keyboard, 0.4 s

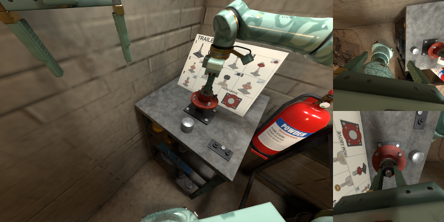R 177 270 391, 0 100 0, -48 0 -88, 29. L -134 87 208, 0 100 2, 89 -1 46, 110. Base. Camera 431, 0 73 68, 100 0 0

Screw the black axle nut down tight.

R> d1 r1 z14
